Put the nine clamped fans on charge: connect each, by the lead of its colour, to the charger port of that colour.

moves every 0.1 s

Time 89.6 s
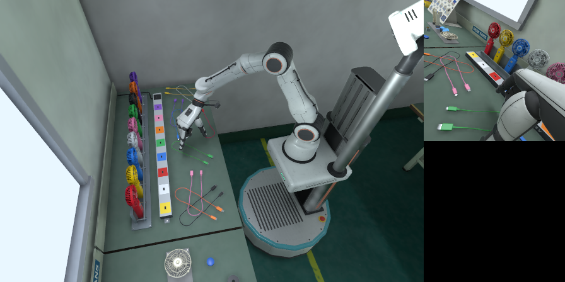C550 R475762463509597478424493435097t521484675i522643678m509562605r486557594l470556585e565641468

R507499476497483498500
R508499479498484498500
R508499481498486498500
R509499484498487497500
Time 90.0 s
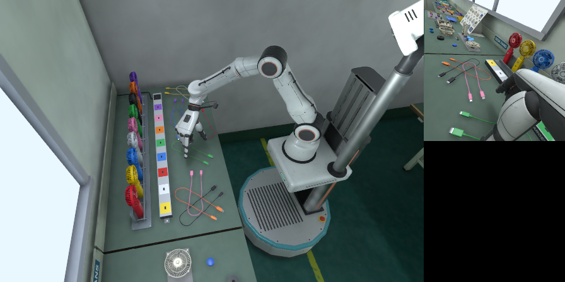C550 R479762453518596479442493419097t521484675i522643678m509562605r486557594l470556585e560644466

R509499487498487497500
R508499489499488498500
R508500490499490498500
R508500492499491497500
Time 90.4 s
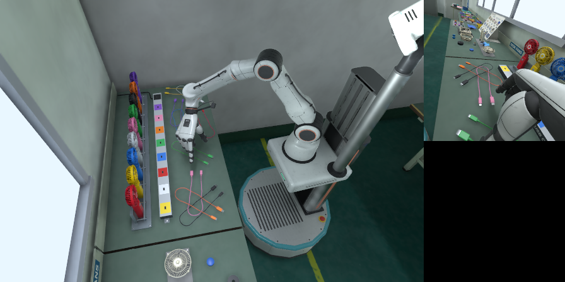C550 R483762448525595482458494410097t521484675i522643678m509562605r486557594l470556585e557646465

R507499494499492498500
R506499494500493498500
R505499495500495498500
R505500497500496499500
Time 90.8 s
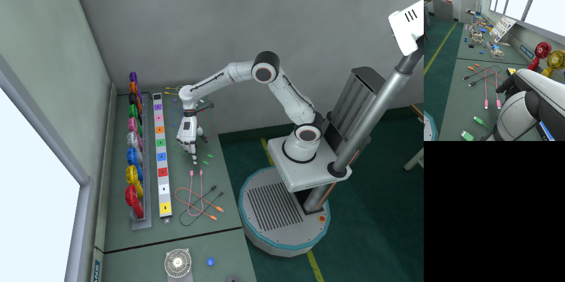C550 R486762445530594485467495406097t521484675i522643678m509562605r486557594l470556585e554648464

R504499498500496499500
hold
R502499499
hold
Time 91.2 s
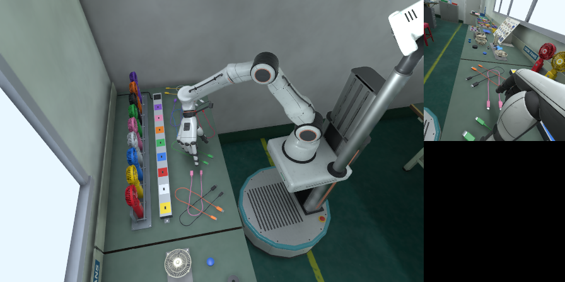C550 R487762445532594486471495404097t521484675i522643678m509562605r486557594l470556585e554648463

R501499500
hold
hold
R501499500500499500500
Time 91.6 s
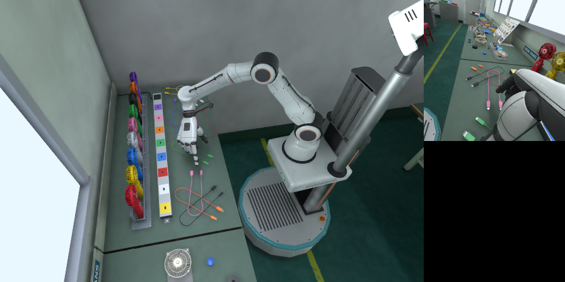C550 R487762445532594486471495404097t521484675i522643678m509562605r486557594l470556585e554648463

hold
R501501499t500505501i500496500
R502504499t500511501i500491500
R502513499t500514501i500492499
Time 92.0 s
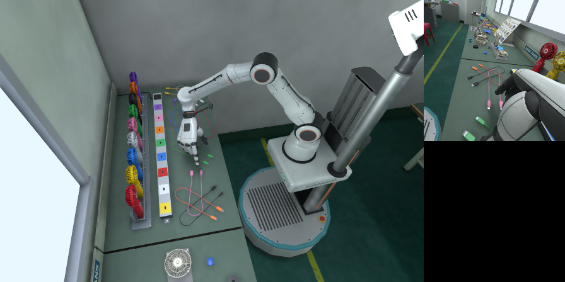C550 R487764445532594486472495404085t522493677i522635680m509562605r486557594l470556585e553649463

R501524500500501500500t500513500i500494498
R501530500t500512500i500493499
R501529499t500513500i500489500
R501524499t500513500i500487500
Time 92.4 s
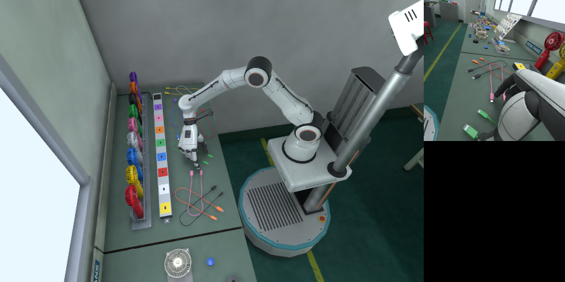C550 R487775445533593486471495404067t522507677i522626678m509562605r486557594l470556585e548654465

R501518500t500512500i500487500
R501511500t500510499i499487493
Rt499510494i499488487
Rt498511489i501489481
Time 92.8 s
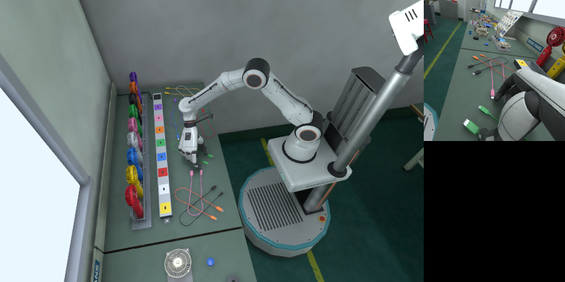C550 R487780445532594487471497404045t523518673i521606668m509562605r486557594l470556585e546656465

Rt498510491i502490485
Rt499495505i502489492
R501499500t500489510i502490498
Ri502489500
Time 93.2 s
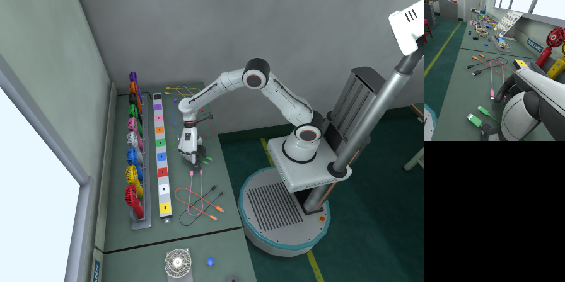C550 R486780444532594486471496404032t523524675i524593657m509562605r486557594l470556585e546656465

R504502500t500502497i500499499
Rt500520482i501493496m500500497r500501497l501500497
Rt502533475i503485491m500500495r500500496l501500496
Rt502534476i504478489r500500496l501501496
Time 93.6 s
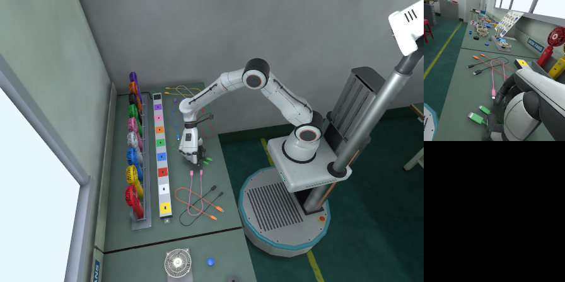C550 R487781445532594486471496404000t524549656i527580650m509562601r486557591l470556581e546656465

Rt502517486i503484492m500500495r500500496l501501496
Rt499478502i497510508m500500505r499500504l500499504
Rt500482504l500499505
R501499500t500491504
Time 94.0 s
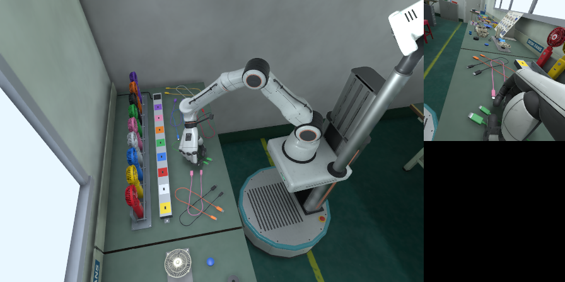C550 R487781445532594486471496404013t524539654i525584656m509562605r486556593l470555584e546656465

hold
Rt500507501
hold
Rt500503500
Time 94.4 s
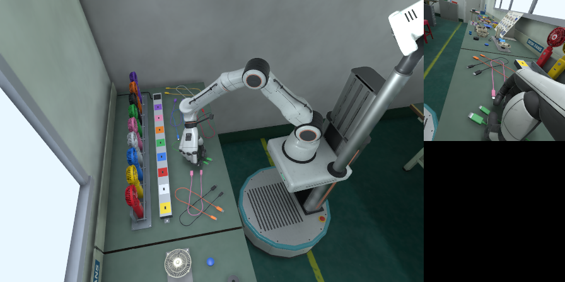C550 R487781445532594486471495404006t524546655i525586656m509562606r486557594l470555585e546656465

hold
R502499500500501500500t500498500i500503501
R505501500502507500500t500498500i500503500
R509504500504512499500
R511504500504514499500
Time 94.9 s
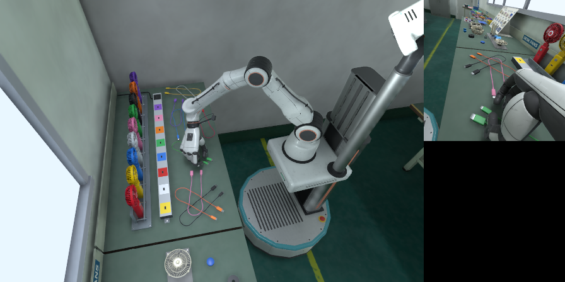C550 R488781445532594485464498407009t524545655i525588657m509562606r486557594l470555585e549653465

R510504500504514499500
R508507499503509500500
R505510498
R502508498
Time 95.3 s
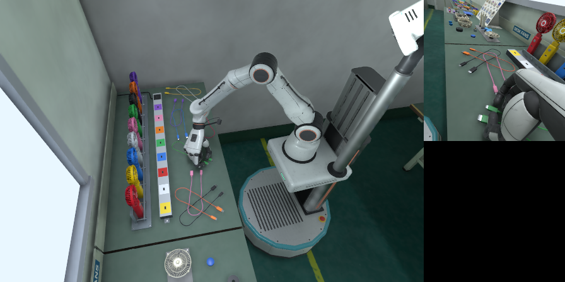C550 R492784444530594485449503414008t525546653i525589656m509562606r486557594l470555585e552650465

R502508498
R503508499t498497503
Rt497497504
Rt496496505
Rt496495506
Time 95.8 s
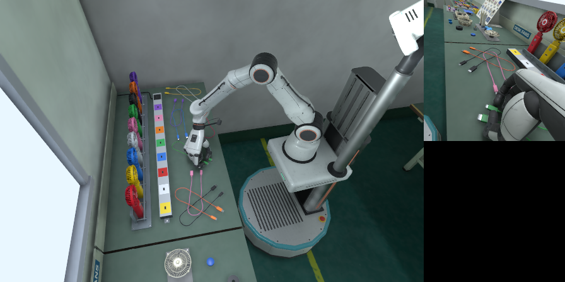C550 R492785445530594486449503414006t526548651i525589656m509562606r486557594l470555585e552650464

Rt496494506
Rt495493506
Rt495493506
R503507499t496497505i500498500
R503500501t498500502i500497499m500500499r500501499l500500499
